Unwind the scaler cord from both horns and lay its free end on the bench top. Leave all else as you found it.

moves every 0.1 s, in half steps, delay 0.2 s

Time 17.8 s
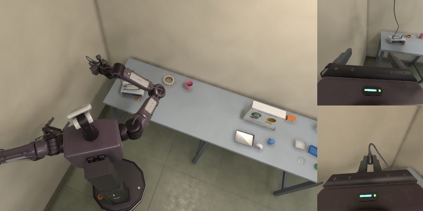C561 R394799496434539565570500571015e504808447 L342870421524525594597501475110e299789325

R411542558505508503500
R417540566503508502500
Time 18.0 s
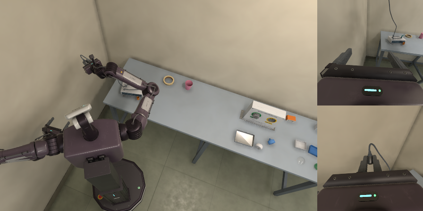C561 R383803501436537567572500569015e494810450 L342870421524526594597501475110e299789325

R425536576503506502500
R441526593503506502500
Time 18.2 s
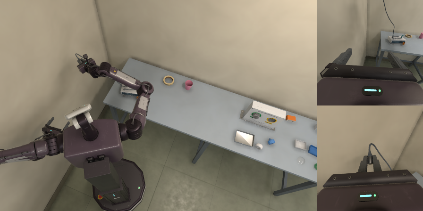C561 R372808508438536570574500567015e485810451 L342870421524525594597501475110e299789325

R460514604503506502500
R487496614503506502500
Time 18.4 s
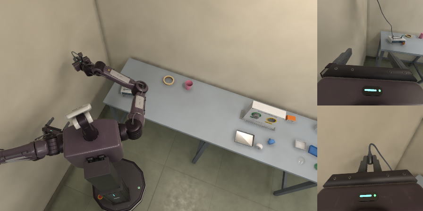C561 R364812517439535571576500565015e477809452 L342870421524525594597501475110e299789325

R512482615503508502500
R531470603502508501500
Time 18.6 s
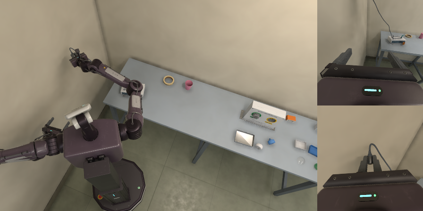C561 R359813529441534573577500563015e470807452 L342870421524525594597501475110e299789325

R539468582502508501500
R530480547
